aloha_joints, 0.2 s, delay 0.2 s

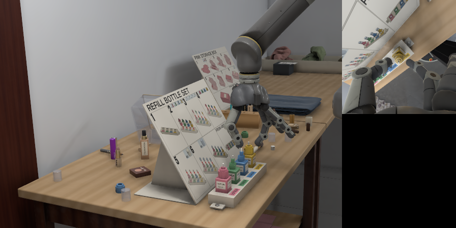R joints -92 38 -61 126 35 53 122, 382 272 112, 0 0 -100, -74 -67 0, 37, tips 0 -31 176, 30 124 157, 0 29 178, -30 124 157. Torso joints 748. Base. Camera -64 1630 543, 45 -86 -24, -89 -46 -3
[-1.609, 0.656, -1.068, 2.205, 0.615, 0.919, 2.122, 0.25, 0.000, -0.031, 0.176, 0.030, 0.124, 0.157, 0.000, 0.029, 0.178, -0.030, 0.124, 0.157, 0.748, 0.000, 0.000, 0.000]

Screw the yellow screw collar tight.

[-1.441, 0.565, -0.850, 2.203, 0.502, 0.781, 1.552, 0.19, 0.000, -0.026, 0.176, 0.030, 0.124, 0.157, 0.000, 0.023, 0.178, -0.030, 0.124, 0.157, 0.748, 0.000, 0.000, 0.000]
